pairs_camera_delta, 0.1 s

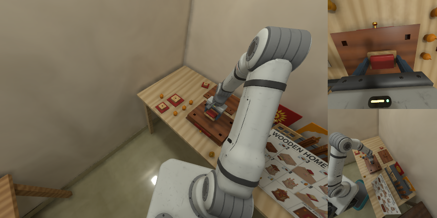R 315 33 851, -1 59 81, -67 -60 44, 79. Base. Camera 819, 0 -59 -81

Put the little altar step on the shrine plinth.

position x=+29 y=+0 z=+9 rotation rx=+0.0 ry=+0.1 rz=-0.6 grip=-10
